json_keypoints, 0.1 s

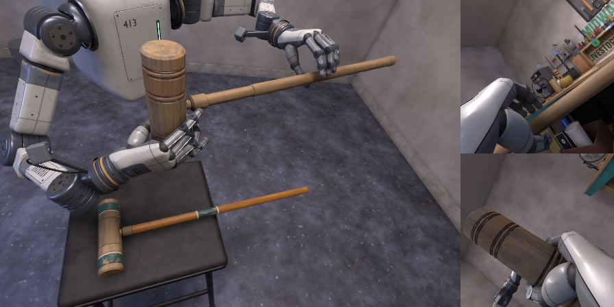R 393 -138 967, -29 90 32, 95 22 22, 35, tips 15 27 123, 21 95 127, 4 59 124, -12 74 122, -29 103 103. L 512 159 989, 78 -26 -57, -53 21 -82, 41, tips 15 -19 124, 21 -74 125, 4 -75 125, -13 -75 122, -28 -76 109. Camera 671 -355 1245, -38 56 -73, 75 66 12
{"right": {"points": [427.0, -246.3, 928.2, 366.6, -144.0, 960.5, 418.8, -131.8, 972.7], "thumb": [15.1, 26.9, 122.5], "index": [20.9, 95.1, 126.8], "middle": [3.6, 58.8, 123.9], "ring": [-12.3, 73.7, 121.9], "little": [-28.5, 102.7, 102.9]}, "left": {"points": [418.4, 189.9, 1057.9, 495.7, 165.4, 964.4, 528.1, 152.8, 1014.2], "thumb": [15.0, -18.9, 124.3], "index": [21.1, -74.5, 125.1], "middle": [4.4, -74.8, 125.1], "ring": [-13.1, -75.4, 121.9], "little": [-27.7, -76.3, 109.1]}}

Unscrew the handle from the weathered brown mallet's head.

{"right": {"points": [427.0, -245.7, 928.7, 373.4, -142.1, 963.4, 411.3, -133.3, 972.6], "thumb": [13.8, 44.1, 118.1], "index": [21.6, 87.9, 127.9], "middle": [4.7, 49.1, 119.6], "ring": [-12.2, 73.8, 121.9], "little": [-28.4, 102.8, 102.8]}, "left": {"points": [409.2, 193.8, 1040.7, 500.4, 164.6, 962.4, 524.3, 155.0, 1017.0], "thumb": [15.0, -18.6, 124.4], "index": [21.0, -74.9, 125.4], "ring": [-13.1, -76.0, 121.2], "little": [-28.5, -76.8, 109.0]}}
